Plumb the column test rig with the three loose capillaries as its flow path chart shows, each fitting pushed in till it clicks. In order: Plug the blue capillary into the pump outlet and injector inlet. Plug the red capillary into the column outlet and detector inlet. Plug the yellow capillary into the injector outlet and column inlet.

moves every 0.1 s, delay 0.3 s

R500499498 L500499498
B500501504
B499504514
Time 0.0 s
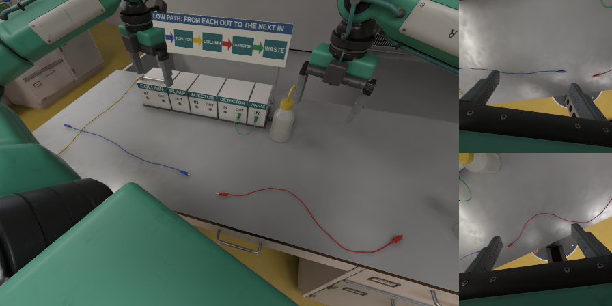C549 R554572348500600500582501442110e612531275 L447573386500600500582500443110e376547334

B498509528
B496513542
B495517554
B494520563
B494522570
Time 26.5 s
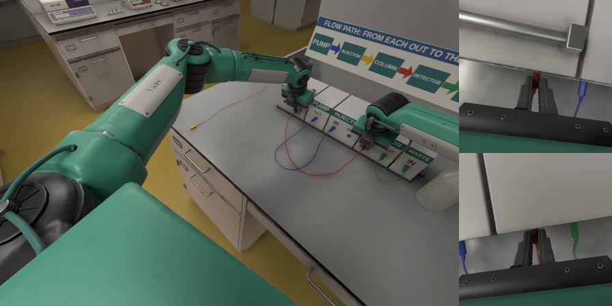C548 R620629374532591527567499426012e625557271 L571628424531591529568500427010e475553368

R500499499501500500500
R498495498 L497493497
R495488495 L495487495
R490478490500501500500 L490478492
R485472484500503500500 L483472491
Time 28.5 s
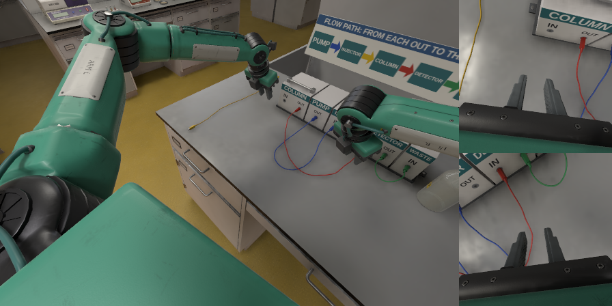C549 R591614347539591515535500406028e625544267 L536611424531590529568500427028e437542367

hold
L500498499
L500498499
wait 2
B500502500
B501508499
B503517497
B505527495
B507535494
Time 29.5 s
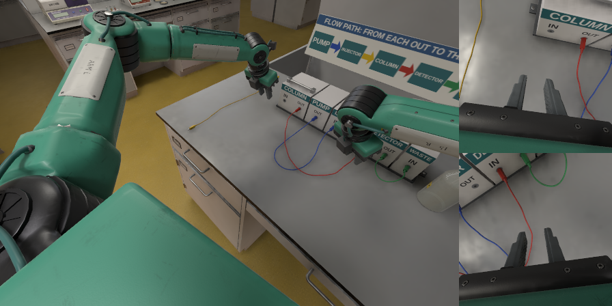C549 R591613347539591515535500406028e625544267 L536611425531590529568500427028e437542367

B508542493
B509549492
B510556491
B511560490
B512565489
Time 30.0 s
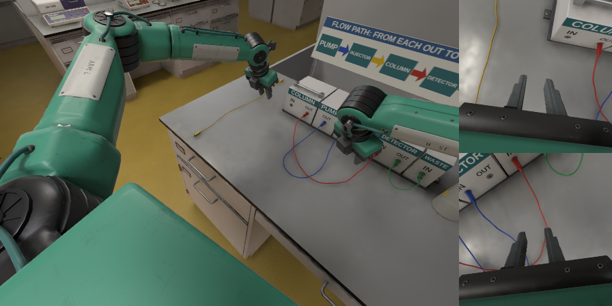C549 R591614348539591515535500406028e623544268 L536611425531590529568500427028e435542370

B513568488
B513569488
B513569488
B512568489
B512566489
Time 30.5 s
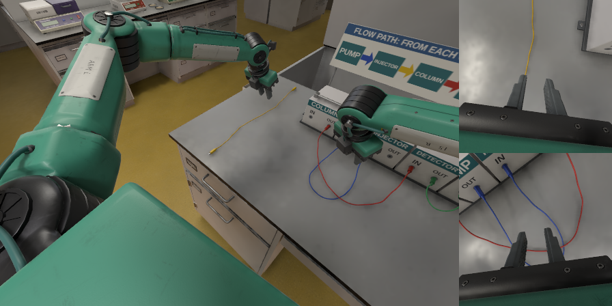C549 R591613348539591515535500406028e625544267 L536611425531590529568500427028e437542367

B511562489
B511558490
B510553491
B508545493
B507539494
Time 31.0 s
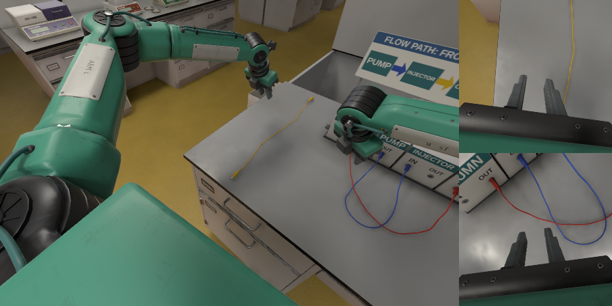C549 R591613347540591515535500406028e626544266 L536611424532590529568500427028e438542367

B506531495
B504523496
B502513497
hold
hold
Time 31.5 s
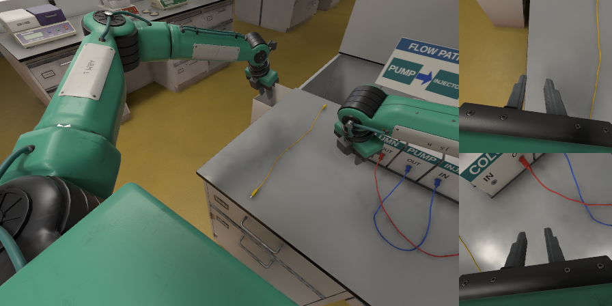C549 R591613347540591515535500406028e626544266 L537611424532590529568500427028e438542367

hold
hold
hold
hold
hold
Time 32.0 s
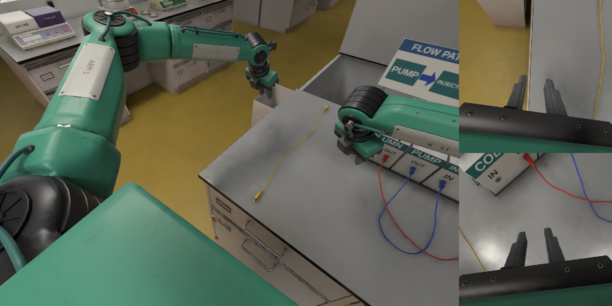C549 R591613347539591515535501406028e625544267 L536611425531590529568500427028e437542368

hold
R497500497500503500500
R493501497500507500500
R490502496500511500500
R488502495500513500500
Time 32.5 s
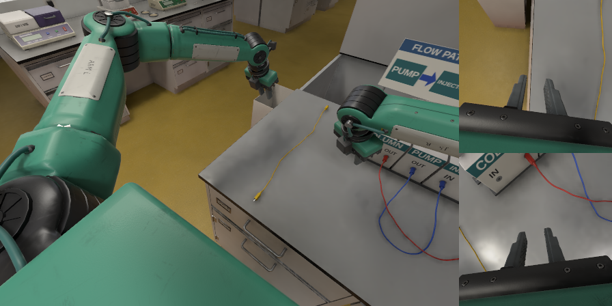C549 R591613347540591515534500406028e625544267 L536611425531590529568500427028e437542367

R485503493500516500500
R484503493500518500500
R482503493500519500500
R482504492500519499500
R482504492500519499500
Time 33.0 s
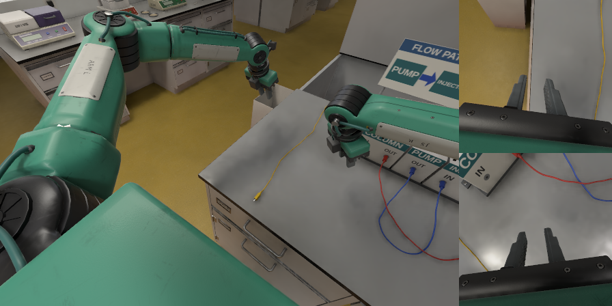C549 R585615345541591506515500401028e621545271 L536611425531590529568500427028e437542367

R482504493500519500500
R482503493501519500500e486506511
R482504492500519500500e484497511
R481504492500519500500e484495510
R481504493500519500500e483495510
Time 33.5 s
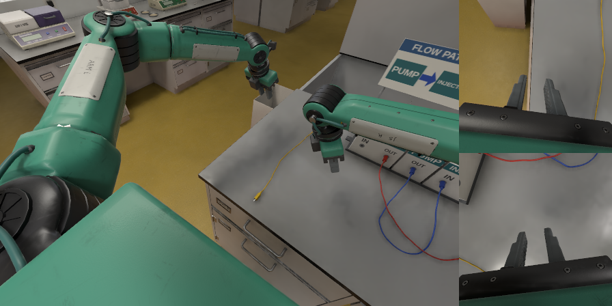C549 R575617342542591491479500402028e613549278 L536611425531590529568500427028e437542367

R482503493500519500500e484493509 L500498499
R482503493500519500503
R481503493500519500500
R481504493500518500500
R481504493500518500500
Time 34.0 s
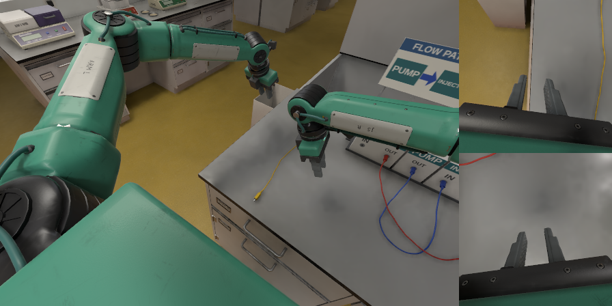C549 R565620339536590477446500416028e605546283 L536611425531590529568500427028e437542367

R480504493501519500500
R480504493501519500500
R481504493500519500500
R481504494500519500500
R480503494500519500500
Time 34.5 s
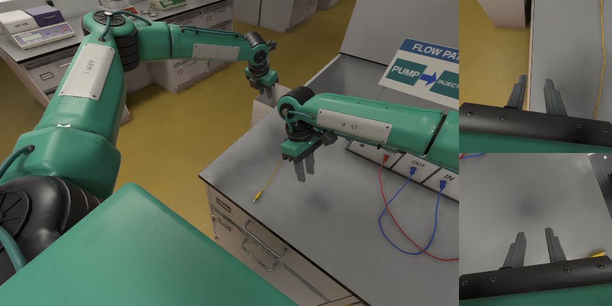C549 R553622336525591466418501443031e600551286 L536611425531590529568500427028e437542367

R480503493500519501500
R480504494500519501500
R480504494500519500500
R480504494500519500500
R480504494501519500500
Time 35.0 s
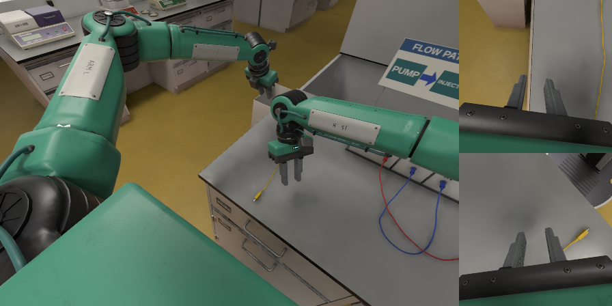C549 R544625333512590459404500472031e598554287 L536611425531590529568500427028e437542367

R481504494501519500500
R481503495500519500500
R481503495500518500500
R482503495500516500500
R484503496500515500500
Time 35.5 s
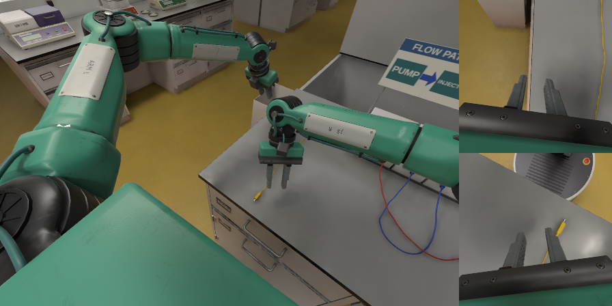C549 R533627331497591458400500507031e598558287 L536611425531590529568500427028e437542367

R488502497500512500500
R491501497500508500500
R495500498500505500500
hold
R501499499501500501500
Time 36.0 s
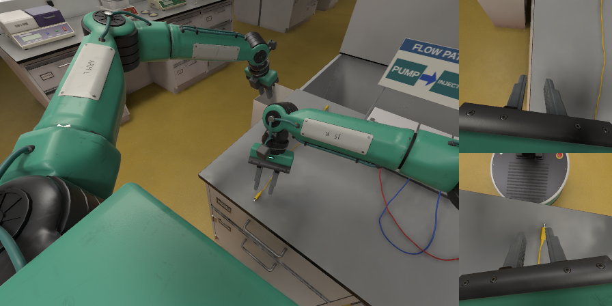C549 R524629329485591460407501536031e598560287 L536611425531590529568500427028e437542367

hold
hold
R499506500
R497514501
R497518502
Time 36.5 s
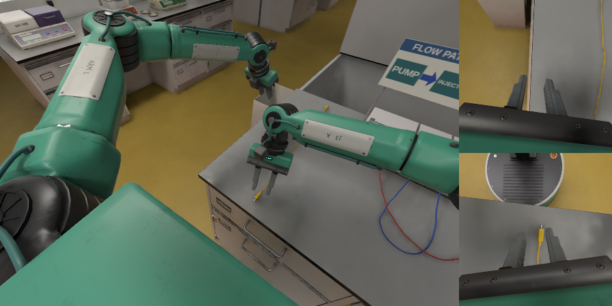C549 R523630329483591461408500540031e599561287 L536611425531590529568500427028e437542367

R499519502
R500516500
R500512499
hold
R500501498
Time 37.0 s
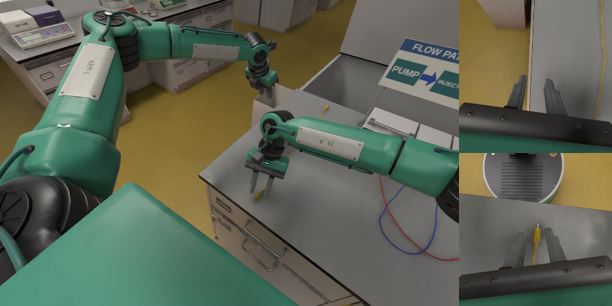C549 R522638330483591461408500540031e596566288 L536611425531590529568500427028e437542367

hold
R500499499500501500469
hold
R500499499500500500500
hold
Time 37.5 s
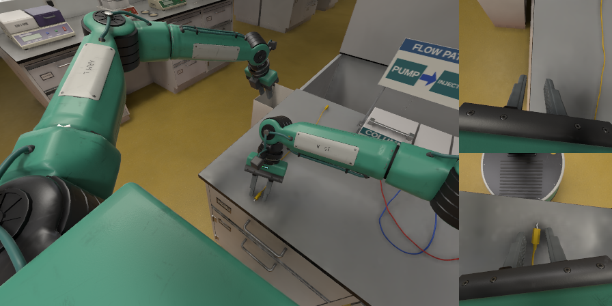C549 R522640330483591461408500540031e596567288 L536611425531590529568500427028e437542367

hold
hold
R500496493500497500500
R500492487500494500500
R501487479500490500500
R501482472500486500500
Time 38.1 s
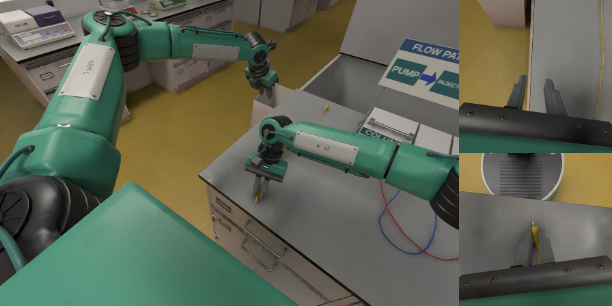C549 R522640330483591461408500540010e596566288 L536611425531590529568500427028e437542367

R501479467500482500500
R503479465500481500500
R507482466500481500500
R512484467499481500500 L501499498
R517488469499481500500 L506501497500498500500
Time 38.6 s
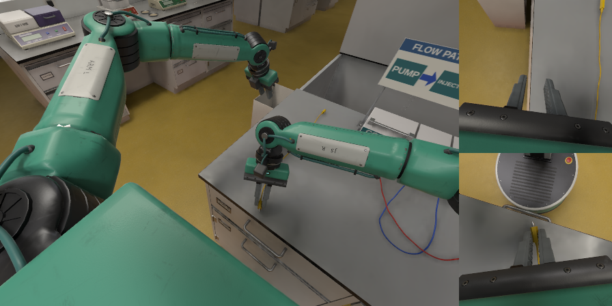C549 R522632317493591459401500516010e600560286 L536611425531590529568500427028e437542367

R522491470500481500500 L512503494500497500500
R528494472500481500500 L521507491500494500500
R532497474499481500500 L529509488500492500500
R533499474499481500500 L534511486500491501500e538501502
R533499474500481500500 L535512486501490501500e541502501
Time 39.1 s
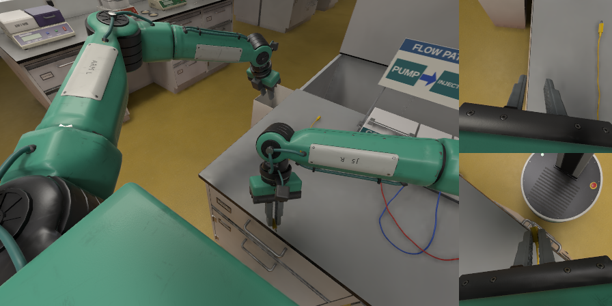C549 R529626302507591459401500484010e607555283 L539612424531590530570500429028e440542367

R534499474500481500500 L536512486501490500500e541503499
R534499475500481500500 L535512485500490500500e542504497
R534499475500481500500 L535511486500490500500
R533499476500481500500 L535511486500490500500
R533499475500481499500 L535512485500491500500
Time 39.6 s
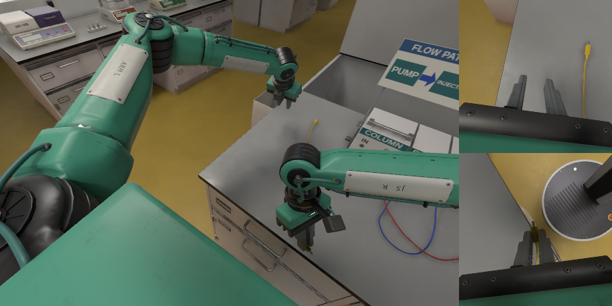C549 R548626287522591464415500447010e621551272 L558620417524590535582500443028e462543368

R533499475500481499500e521490475 L536512485500491500500
R531499477500482500500e521490473 L534511486501491500500
R527499480499484500500e520493474 L531510487501491500500
R520499484499489500500e513496480 L522508490500493500500
R512499490500493500500 L515504494500496500500
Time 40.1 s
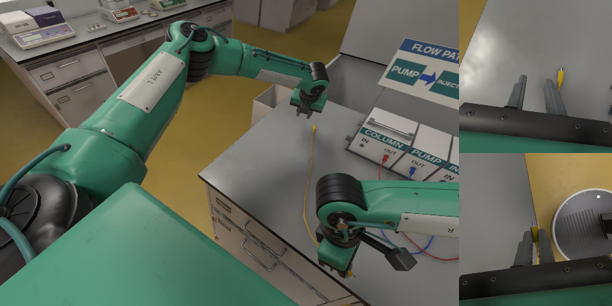C549 R566625275534591475439500421010e633546259 L577626410517591538591500459028e484548364

R505499495500496500500 L506502497
L501500498
hold
hold
hold
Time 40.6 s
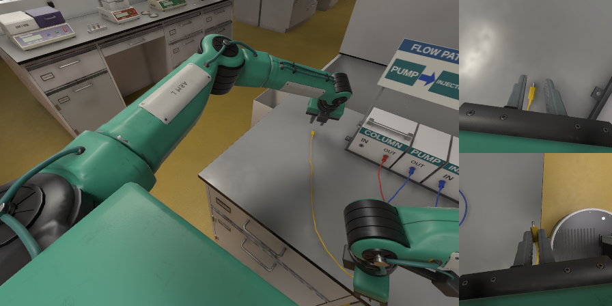C549 R574626269537591480453500412010e637544252 L586630407513591540594501467028e493551360

hold
R499500500 L498499499500499500500
L498499500
hold
hold
hold
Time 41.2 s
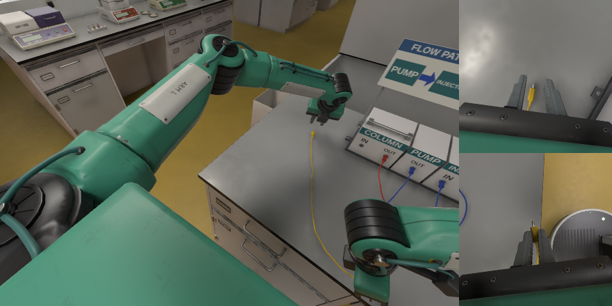C549 R574626269537591480453500412010e637545252 L586630406513591540595500468028e493551360

L497501493500501500500
L495504487500503500500
L495508484500503499500
L495512485500502499500e498501501
L497513489500502500500e502503499
